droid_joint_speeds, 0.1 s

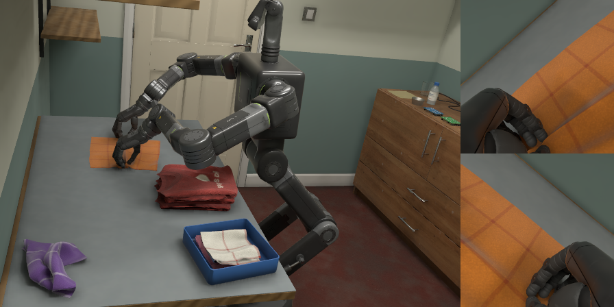R joints 70 57 -86 115 37 -59 68, 484 -203 14, 3 5 -100, 100 9 4, 2, tips 16 43 121, 21 56 123, 4 65 124, -12 59 121, -27 61 109. L joints 71 26 -87 106 31 -77 80, 488 19 14, 2 -5 -100, -100 9 -3, 5, tips 16 -40 122, 21 -59 124, 4 -61 124, -13 -58 122, -28 -59 109. Torso joints 275. Base. Camera 586 1617 784, -26 -88 -40, -96 23 13

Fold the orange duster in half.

[0.02, 0.01, 0.03, 0.05, -0.04, -0.02, 0.01, 0.93, -0.013, -0.155, 0.052, 0.000, 0.088, 0.030, -0.001, 0.078, 0.019, 0.000, 0.038, 0.000, 0.005, 0.032, 0.001, 0.04, 0.00, 0.02, 0.03, 0.01, -0.04, -0.01, 1.00, -0.004, 0.020, 0.013, 0.000, 0.000, 0.000, 0.000, 0.000, 0.000, 0.000, 0.000, 0.000, 0.000, 0.000, 0.000, 0.000, 0.000, 0.000, 0.00]
